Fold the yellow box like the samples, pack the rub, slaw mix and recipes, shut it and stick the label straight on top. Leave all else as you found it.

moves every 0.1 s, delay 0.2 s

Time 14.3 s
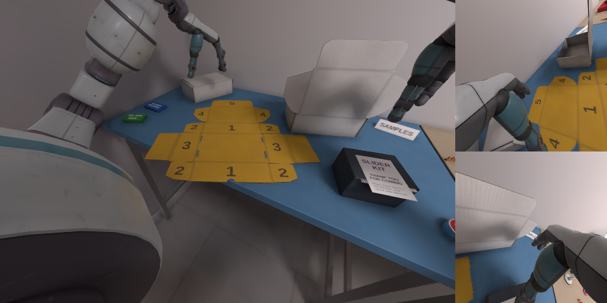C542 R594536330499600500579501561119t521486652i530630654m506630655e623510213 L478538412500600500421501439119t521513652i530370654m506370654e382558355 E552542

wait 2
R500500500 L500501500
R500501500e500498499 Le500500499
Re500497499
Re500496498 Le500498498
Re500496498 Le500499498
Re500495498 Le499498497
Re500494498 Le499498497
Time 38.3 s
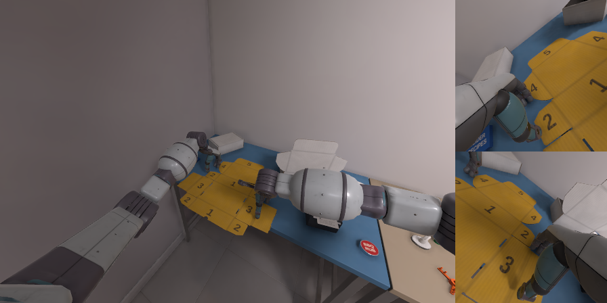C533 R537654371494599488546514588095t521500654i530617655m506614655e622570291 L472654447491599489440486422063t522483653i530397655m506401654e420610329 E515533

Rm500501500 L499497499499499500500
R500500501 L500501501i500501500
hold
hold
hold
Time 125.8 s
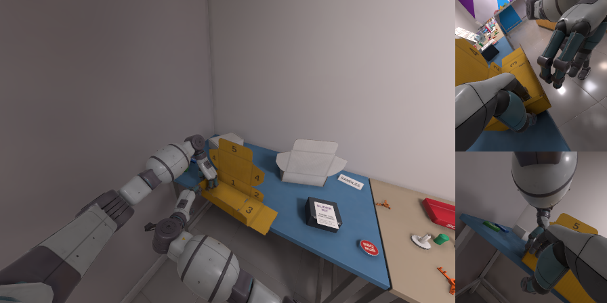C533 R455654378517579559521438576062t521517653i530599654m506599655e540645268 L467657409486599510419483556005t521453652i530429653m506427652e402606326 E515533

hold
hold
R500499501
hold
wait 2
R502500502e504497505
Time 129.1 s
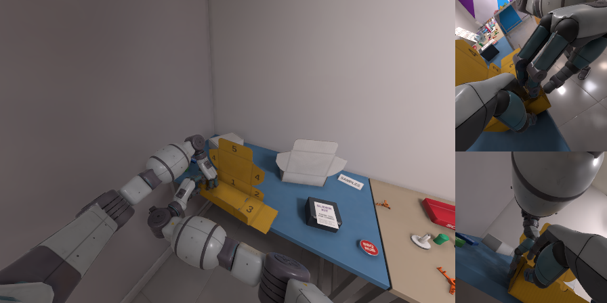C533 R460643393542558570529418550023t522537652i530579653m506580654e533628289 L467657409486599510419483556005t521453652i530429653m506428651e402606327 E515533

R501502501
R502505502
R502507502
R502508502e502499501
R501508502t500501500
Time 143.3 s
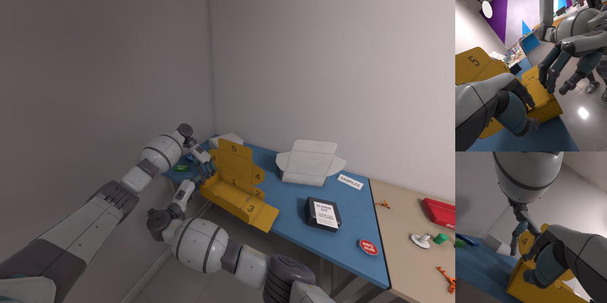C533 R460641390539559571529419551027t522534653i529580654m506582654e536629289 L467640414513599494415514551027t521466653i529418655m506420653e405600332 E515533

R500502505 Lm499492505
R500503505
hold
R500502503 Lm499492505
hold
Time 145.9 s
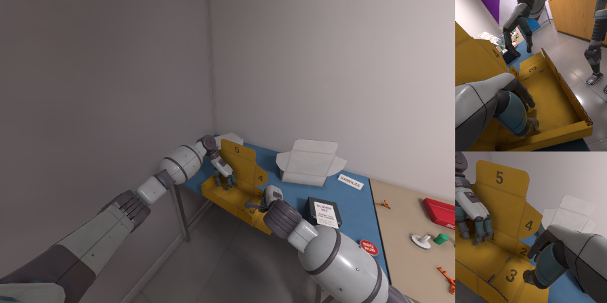C533 R538643366485592535546475585030t522533653i530583655m506583654e617629248 L490656408498600501411497545028t521466653i529418655m506418655e414609329 E515533

R519517523e501498501 L499510500i501499500
R507509510501500500500
L498509500i501498500
Li500497501
Lm500499500
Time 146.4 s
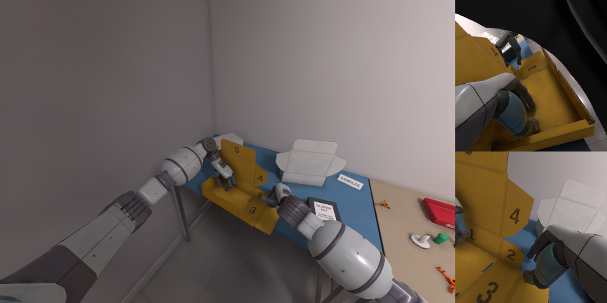C533 R550653379483592536546475585030t522533653i530583655m506583654e620627247 L491658408499600501411498545026t521466653i530420654m506419654e414609329 E515533

Li500497501m500499500
Li501496501
R499500501 Lt501501500
hold
Li501496502m500499501
R500500501
Li500495502
hold
R497501502502499503500 Lm499499500
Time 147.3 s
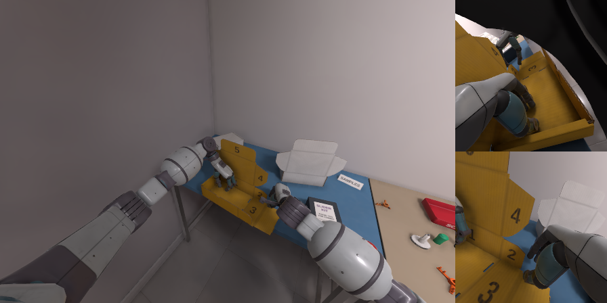C533 R550653379483591537546474585030t522533653i530583655m506583654e619627247 L491657408499600501411499545027t522466653i530419654m506418655e414609329 E515533

R493502505504498508500 Li500494501
R490503508506496512500
R488502510508496514500
R491502508507496511500
R494502504 Lt499500500i501494502
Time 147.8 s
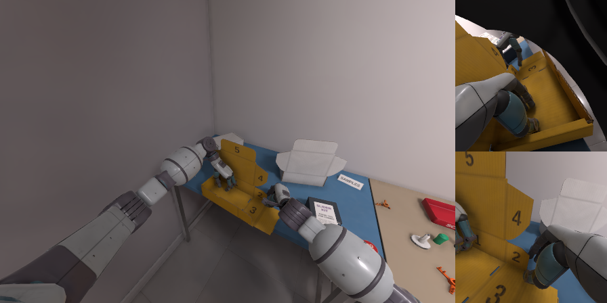C533 R546653381472586541546474585030t522533653i530583655m506583654e619629244 L491657408499600501411499545028t522466653i529419654m505417654e414609329 E515533

Li501493502m501499501
R499501501500500501500
R500502501
hold
Lm500500501
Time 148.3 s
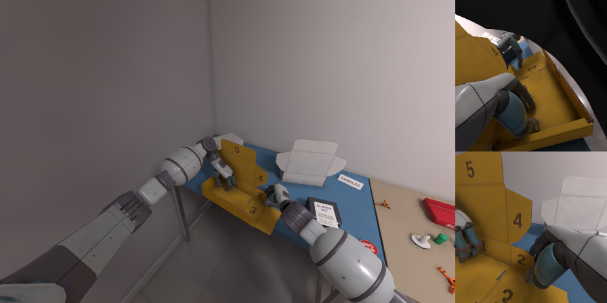C533 R544653382464582545546474585030t522533653i530583655m506583654e618631242 L491657408499600501411499545028t521466653i530419654m506417655e414609329 E515533

Li501493502m500501500
R496500496500500499500e501499500 L499509499500500501500
R490500487499500498500e500501497 L499509499500500500500i501492502
R483499481499500497500e497504496
R478498480499500496500e492507498 L498509499
R474498485499500495500e488509503 Lt501500501i500491502
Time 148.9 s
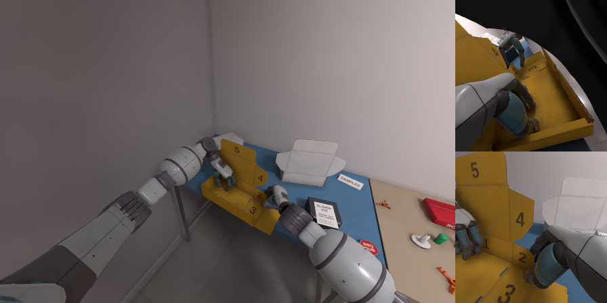C533 R542653379465583544546474585030t522533653i530583655m506583654e618631241 L491657408500600501411499545027t521466653i530419655m506418655e414609329 E515533

R471499491499500494500e484509509
R470499498500500494500i501498500e481509514
R469499503500500494500e478508518 Lt501501500
R471499509500500492500e475507523
R472498514500501489500e471505530 Lt501502500
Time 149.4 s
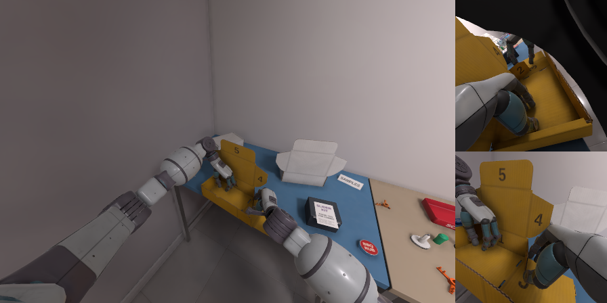C533 R530652374472585544544471585031t522533653i530584655m506583654e612635243 L491657408500600501411499545027t521465654i530418655m506418655e414609329 E515533

R476498518501503486500e470503532 Li500491501
R479499519504504484500
R485501520506504484500 Lt501502500i499491501
R488503519507504485500
R492503518507503487500
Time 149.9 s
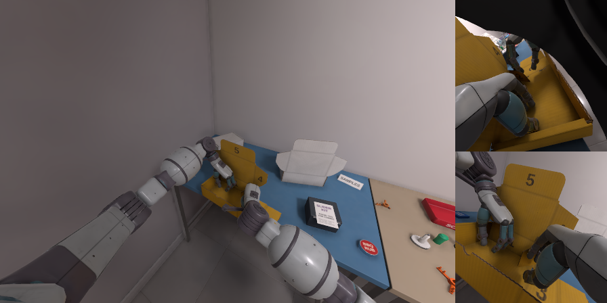C533 R518651380491588546540461583029t522533653i530582655m506583654e598637257 L491657408499600501411499545027t521466653i530418654m506418655e414609329 E515533

R493503518507502491500i499501500 Lt501502500m500499500
R496503515505501495500
Ri500501500m500502501 Li500491502
R500502503500500499500 Lt501502500
Re502498502
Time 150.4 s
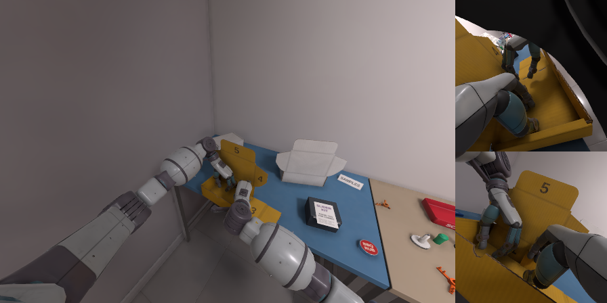C533 R515652389510582556535444575029t522533653i529583655m506582654e589638264 L491657408499600501411499545028t521466653i529418654m506418654e414609329 E515533

Rm499502501
Rm499502501 Lt500502500
R501501500499500501500m499503501
R505500490496499505500
R509499481492497511500m500502500 Li501490503
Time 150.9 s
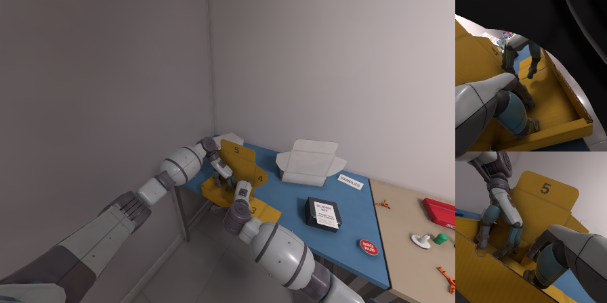C533 R515652389510582556534444576030t522533653i530583655m505583655e589638264 L491657408499600501411499545028t522466653i529418654m506418654e414609329 E515533

R513499477491496515500e526499480
R515499480492496516500e529497479
R519503481494496517500m500499500
R524504482495496517500
R530503480496498513500 Li501489502
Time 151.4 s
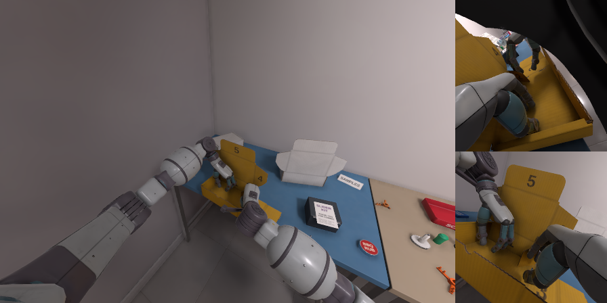C533 R519651379490588547540461583031t522533653i530583655m505585655e598638257 L491657408499600501411499545028t522466653i530419655m506418654e414609329 E515533

R531500477496499508500e533490472 Lt499502501
R521496468492501500500e525489483
R509494462488503495500e512492497
R495495462484504492500e496498510 Li501489502
R489500468483505492500e486502519
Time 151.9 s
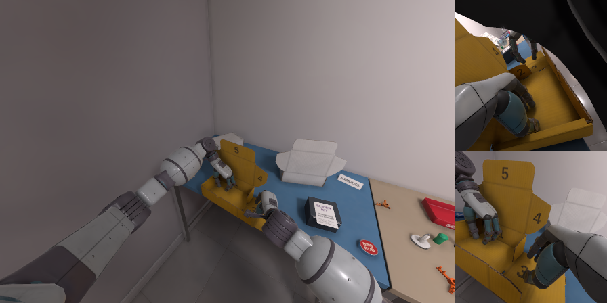C533 R530651365477590538543474586031t522533653i530583655m505584655e613635243 L490657409499600501411499545030t522468654i530418655m506417654e414609329 E515533

R483501481486505493500 Lt499500499
R479502493489504495500 Lt499499499
R476502507493502497500 Li500489501
R477500515
R485501513
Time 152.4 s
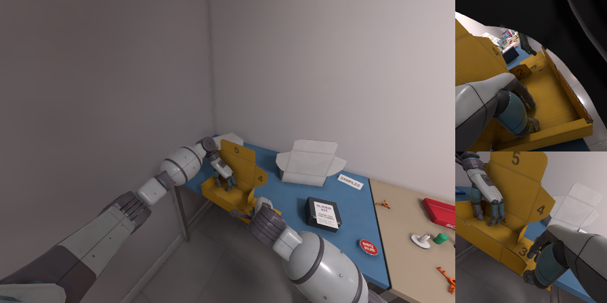C533 R525651353488597519548489587031t522533653i530583655m505584655e607636250 L491657408499600501411499545028t521466653i530418655m506417654e414609329 E515533

L500509500499500500500
hold
R500501501
Lt500501500
R503501506501500500500e505497501 L499509500i501489502
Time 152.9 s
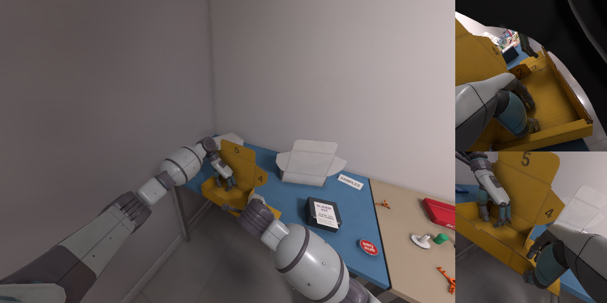C533 R520651357489598517548490587031t522533653i530583655m505584655e600637256 L491657408499600501411498545028t521466653i530418654m506418654e414609329 E515533

R510500515504499500500e510494500 Li501489503
R514500523506499500500e511494499
R512500526507498500500e508495499 Lt500502501
R507499528508498500500t499501500e504497501
R501498528508498501500e500498504
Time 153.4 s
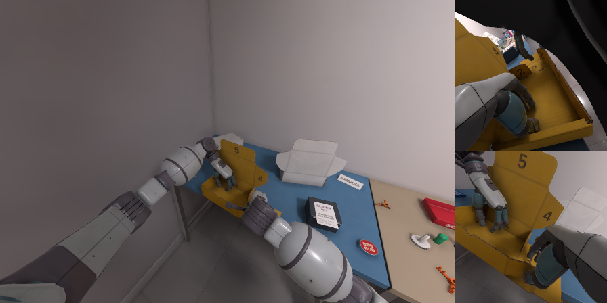C533 R523650363489597523547485587032t522532653i530583655m505584655e602635257 L491657408499600501411499545028t521466653i530418655m506417654e414609329 E515533

R494498528508498501500t499502500e495499507 Li500489502
R489497526507498501500t500503500e491500509
R484498524504499502500e486501513 Lt501500500
R480498521500501504500e481501517
R479499518495503504500t501502500 Lt501500499
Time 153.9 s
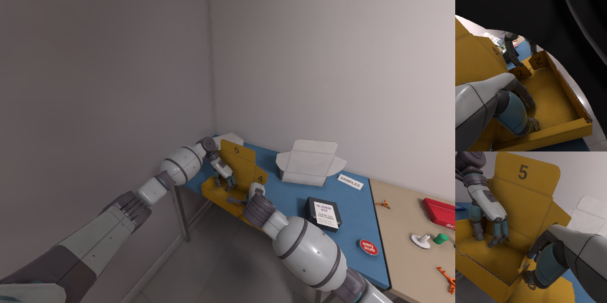C533 R521648376488593534544475586031t520532654i530583655m505584655e602634259 L490657408499600500411499545029t521467654i530418655m506417654e414609329 E515533

R482499514489505503500
R483501510484505503500t502501500
R484502507482505502500t502500499
R483501505484505501500
R482502502487504501500
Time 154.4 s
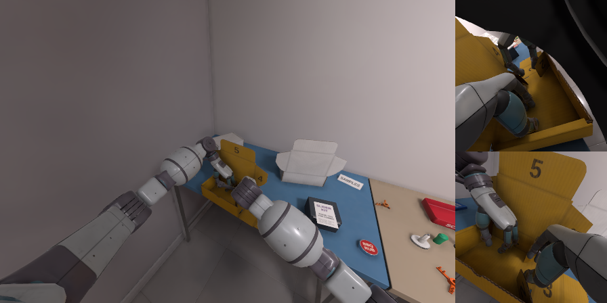C533 R513648382484596523549488586029t521534653i530583655m505584655e590633270 L491657408499600500411499545027t522465653i530418655m506417654e414609329 E515533

R485502500492502500500t501498500m501500499e484495514 Lt500503501i500488502
R493502500496501500500 Lt499503501
Rt500498501 Li501487502
Rt500498501
hold
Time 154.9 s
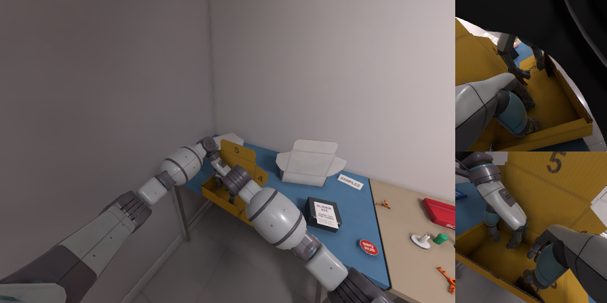C533 R506648382483598505554505584029t522534652i530583655m506583654e580631279 L491657408499600500411499545028t522466653i530418655m506417654e415609329 E515533

R500501501t500498500m500500501
hold
Rt499498500
R501502501 Lt500501499i500488501
Rm499500500
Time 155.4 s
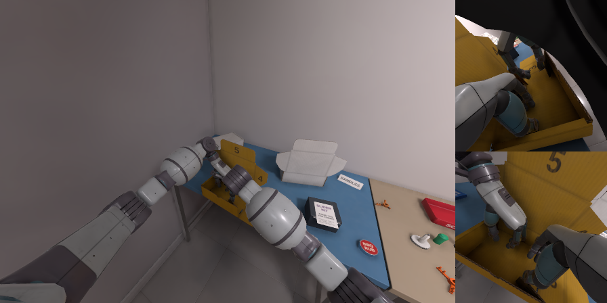C533 R506648382482598505554505584030t522533653i530583655m506583655e579631279 L491657408499600500411499545029t521467654i530418655m506417654e414609329 E515533

hold
Rt499499500 Lt500501500i500491501
Lt500497500i500499501m500501500
R500500501t499497501i500502500m500503500 Lt500493499i500503500m500502500
R502492503503499497500t499493501i500505500m500507500 Lt501489498i500506499m500503499
R503482504507499495500t499489500i500508500m501511500 Lt501492498
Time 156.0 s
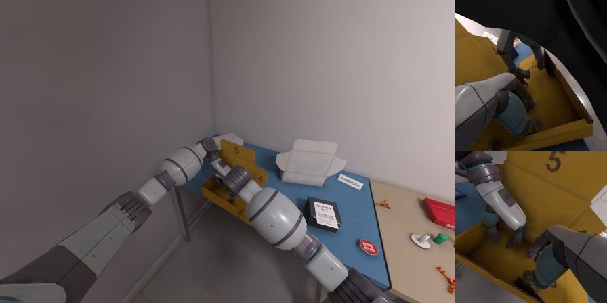C533 R506648382482598505554505584031t522532653i530583655m505583655e580631279 L491658408499600501411499545026t522465653i530418654m506418654e414609329 E515533

R503474503511498492500t499486499i500510500m501514499 Lt500498500i500503500m500501500
R501473498513498489500t500484499i500511500m501516499 Lt499503501i500501501m500499501
R502476492515498488500t500483499i500511500m500511500e514493501 Lt499505501i500499501
R503482486516499488500t501485499i500511500m500507501e518496496 Lt499505501
R507490476517500489500t501493500i500511500m500506501e521501487 Lt500505501m500498500
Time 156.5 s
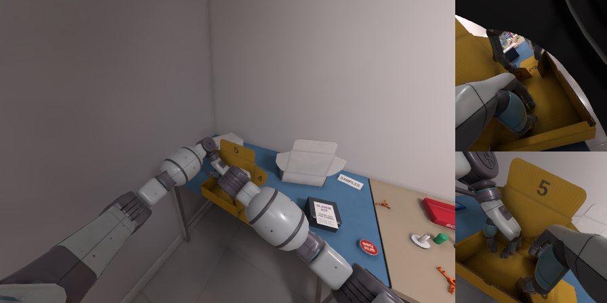C533 R508638382495598520552485584065t521514653i530597655m506602654e582628281 L491658408500600500411500545017t522458652i530421654m506420654e414609329 E515533

R509496467517501489500t501496501i500510500m500508500e522506480 Li500498501
R511500462517501490500t500496501i500510500m500509500e523508476 Lt500505501
R511501462517501490500e523507477
R511501462516502490500e521505477
R511502463516502489500e519504478 Lt499504501
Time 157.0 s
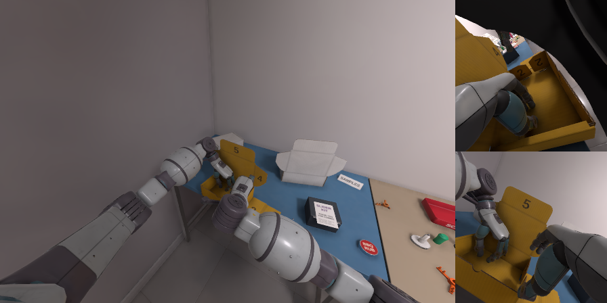C533 R512633371511588546547455576091t521502653i530613655m506613655e592629274 L491658408500600500411500545020t522460652i530421654m506419654e414609329 E515533

R510508466517502489500e515509474
R509517470517501489500e509519465
R506530479516501490500 Lt500503501
R503540487515501490500
R501548493515501490500e498510483 Lt500503501
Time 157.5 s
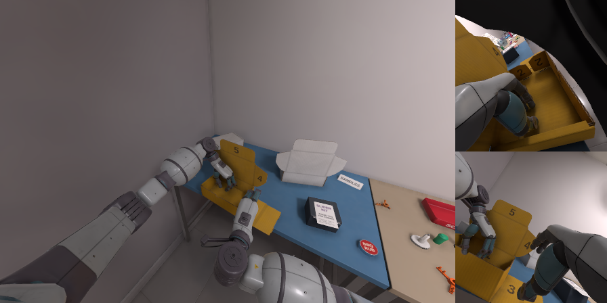C533 R518634353527565571536425555096t521500653i530616655m506616655e601633261 L491658408500600500411500545022t522462652i530421654m506418654e414609329 E515533

R500549497514500490500e495509489
R503541503511500492500e496505495
R507530509507500495500
R511514516504500498500
R513504519
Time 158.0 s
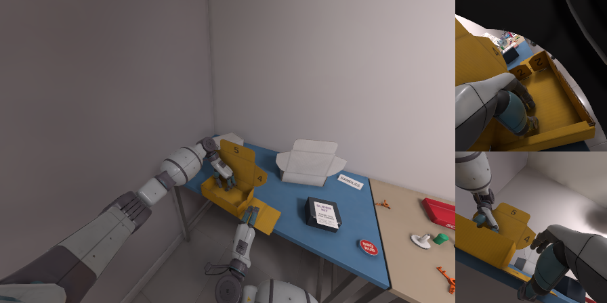C533 R520654351537542583524410535096t521500653i530616655m506616655e599639253 L491658408499600500411499545022t522462653i530421654m506418654e414609329 E515533

R514499520
R513498519
R508499512499500500500e506494505
R503500506
hold
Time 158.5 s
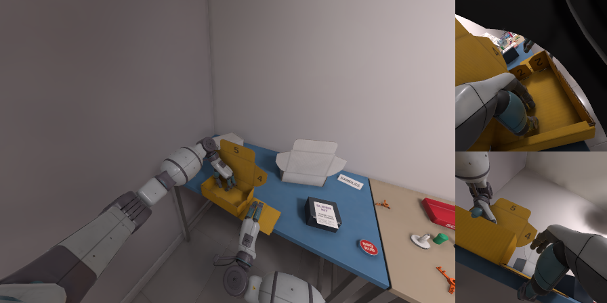C533 R526656359537540584523409533096t521500653i530616655m506616655e601637254 L491658408499600500411499545022t522462653i530421654m506418654e414609329 E515533

hold
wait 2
R498496501
R497491502500500499500
R498487501501500499500
R499486500502501499500
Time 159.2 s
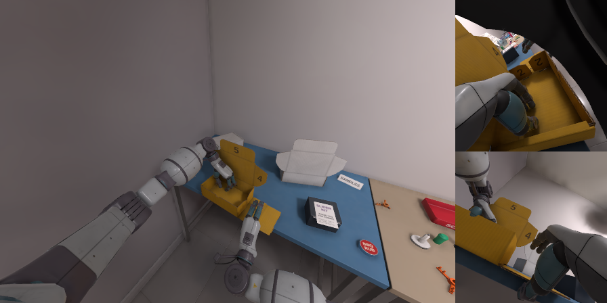C533 R526655360537540584523409534096t521500653i530616655m506616655e602636255 L491658408499600500411499545022t522462653i530421654m506418654e414609329 E515533

R499484500502501499500
R498481502502501498500e501495507
R497480504502501498500e501494509
R495480505503501498500e498495510
R493482506503501498500t500503500
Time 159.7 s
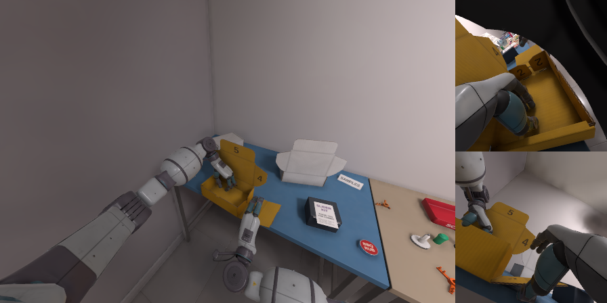C533 R526647360539537584521407531098t521498653i530616655m506616655e602635256 L491658408499600500411499545022t522462653i530421654m506418654e414609329 E515533

R492483508502500498500t500504500
R490484511501500498500
R489486513501501499500
R489488514501501502500t501504501
R490490514502501506500
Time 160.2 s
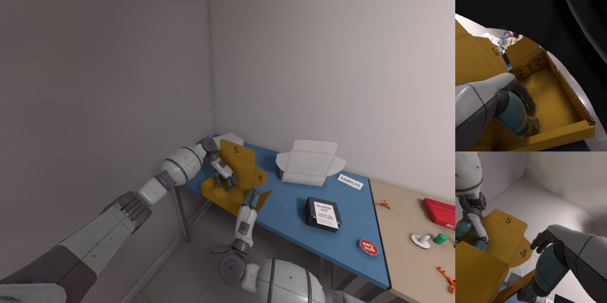C533 R522638362541532585518405527097t521499653i530616655m506616655e600633261 L491658408499600500411499545022t522462653i530421654m506418654e414609329 E515533

R496495509505501511500
R501500504507502513500
R504502501506502510500e492511492
Rt502501501
Rt502500500
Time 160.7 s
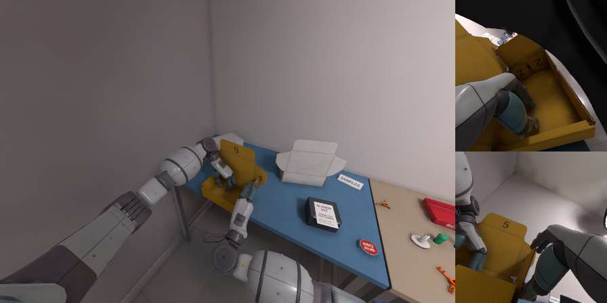C533 R519633367539532586527406522095t520501653i530616655m506616655e594636264 L491658408499600500411499545022t522462653i530421654m506418654e415609329 E515533

Rt503500500
Rt503500500
R500502502498500501500t501501500i500498500m500497500
R500503503495501504500t500505500i500494500m500493500
R501504504493502506500t500508500i500491500m500491500
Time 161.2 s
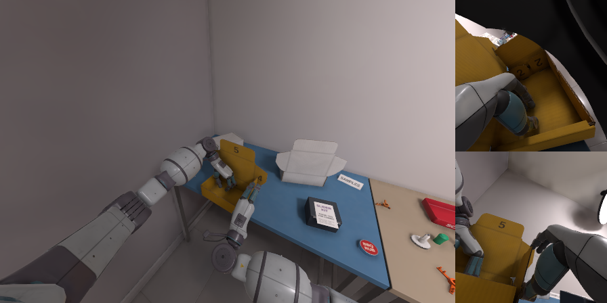C533 R520633367538531587533408518095t521501653i530616655m506616655e593637262 L491657408499600500411499545022t522462653i530421654m506418654e414609329 E515533

R501504504493502507500t501510500i500490500m500490500
R502504505493502507500t502509500i500496500m500495500
R502504504492502507500t501503500i500496500m500496500
R502504504492503506500t501503500i500497500
R501504504492503506500t501503500i500497500m500497499e494502501
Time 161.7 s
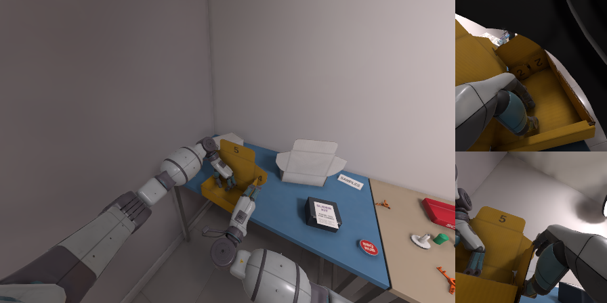C533 R520635368537543582542413527074t520511653i530605655m506604655e591639261 L491657408499600500411499545022t522462653i530421654m506418654e414609329 E515533

R501504504492502506500t502511499i500493499m500495499e494501502
R501503504492502507500t502515499i500490499m500495499e494501501
R501503503494502506500t501498500i500502500m499502500
R500502502t501491501
Rt501488501
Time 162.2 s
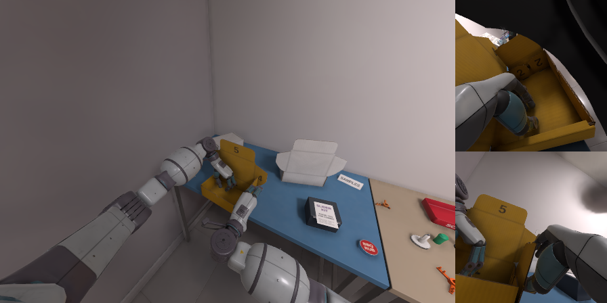C533 R521637369534558574552423536056t521522653i530597654m506599654e588640261 L491658408499600500411499545022t522462653i530421654m506418654e414609329 E515533

Rt501492500
hold
R499501502499499499500
R498501505494496497500t502498500
R497500507490493494500t502499500
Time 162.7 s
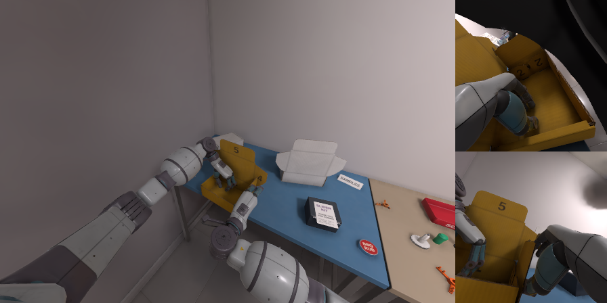C533 R521638369533561572555425538071t521511653i530602655m505602654e587640261 L491658408499600500411499545022t522462653i530421654m506418654e414609329 E515533

R496500507491489492500t502500500
R495500505495486491500
R495501504498483491500t500503500i500498500m500499500e530484501
R495501504499483491500t500507500i500495500m500498500e533482501
R496501504498482493500t500510500i500494500m500497500e533480499
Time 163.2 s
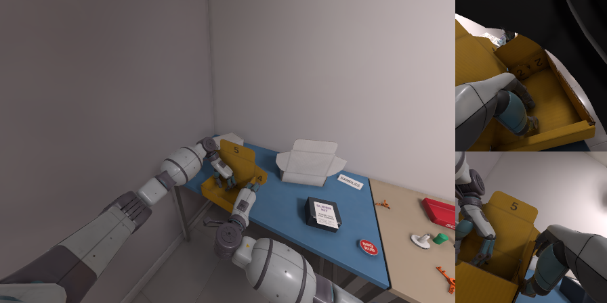C533 R520638371531565569543426551072t522511653i530603655m505602654e593637263 L491658408499600500411499545022t522462653i530421654m506418654e415609329 E515533

R496501505497482495500t499500500i500501500m500501500e532480497
R497501505495481497500i500503500e533477498
R496503506493481498500i501505500
R497503506492482498500
R497502507491482498500
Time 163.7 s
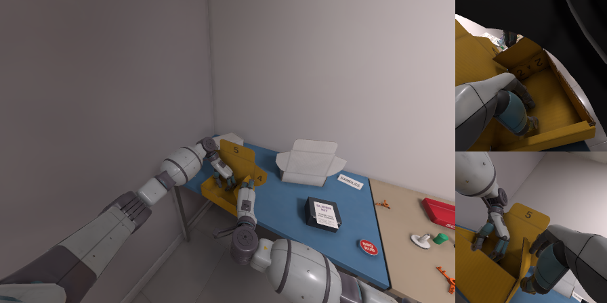C533 R517638372516565574514424564066t522515653i529601655m505602654e608627262 L491658408499600500411499545022t522462653i530421654m506418654e414609329 E515533

R497503507489483499500
R497503509487485499500e522467511
R497504509485486499500i501499500e518465516
R498503510484488499500e515464519
R498506509483490499500e510465521
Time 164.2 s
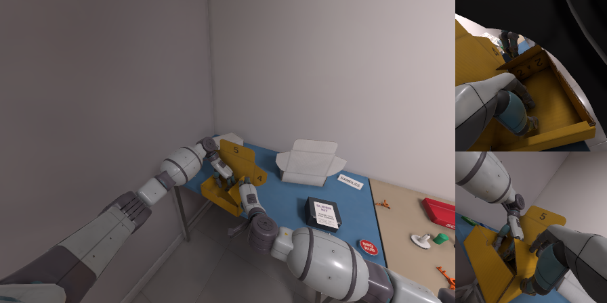C533 R515639374499575566494434575069t521514653i530604655m505602654e621614264 L491657408499600500411499545022t522462653i530421654m506418654e414609329 E515533

R498505510482493498500i500498500
R499506511481495497500
R499506511480496496500
R500507510481496496500
R501506508482494496500
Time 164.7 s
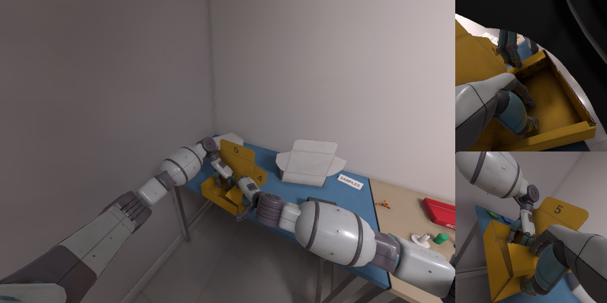C533 R514642378492591540478459588069t521513653i530602654m505602654e625598275 L491658408499600500411499545022t522462653i530421654m506418654e414609329 E515533

R501506502487490496500
R500504498491485497500m501500501
R500504494494482498500m501500501e509475504
R501502494495481499500e508473504
R500503494496481499500e507474504
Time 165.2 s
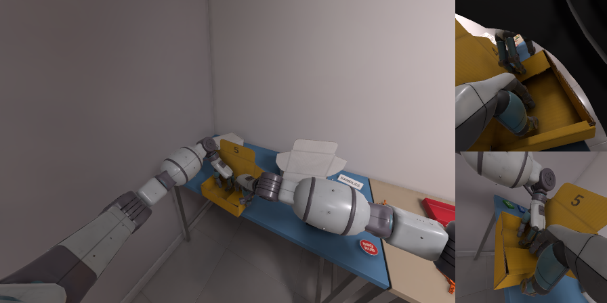C533 R514645378495599516462484591069t521513653i530602654m505603654e624584284 L491658408499600500411499545022t522462653i530421654m506418654e415609329 E515533

R500503495496482499500m500498500e504476505
R500503497497489500500e502485504
hold
Rm500497500
R500502501499500500500
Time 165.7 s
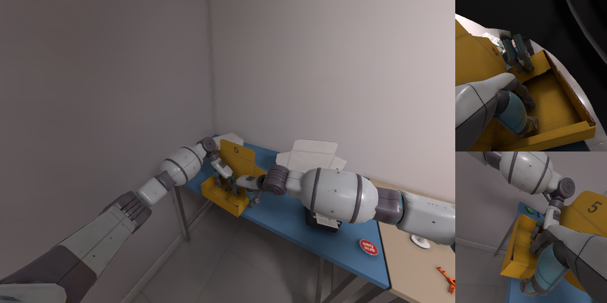C533 R514645375494599509437489577069t521513653i530602654m506604655e627572286 L491658408499600500411499545022t522462653i530421654m506418654e415609329 E515533

hold
hold
R500506501501496501500t500504500i500496500m500496500
R499510501502492503500t500507500i500493500m500493500
R500512501503490504500t500510500i500490500m500490500
R499512502503491504500t500511500i500490500m500501500
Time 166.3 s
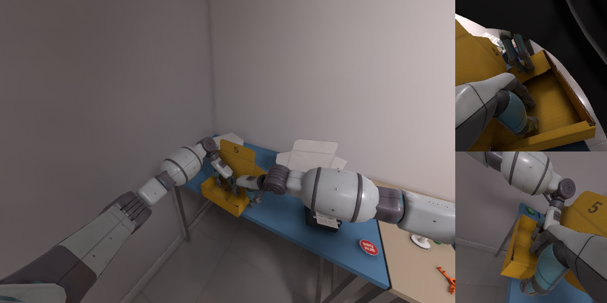C533 R514645375493599509436488576067t521514653i530601654m506603655e627572286 L491658408499600500411499545022t522462653i530421654m506418654e414609329 E515533

R498512501501491502500t500510500i500489500
R498512501499492499500t500509500i500501500
R498511502497495496500t500499500i500499500m500496500
R498510502494498494500t500499499i500498499m500494499
R499509503493499492500t500501499i500493499m500493499
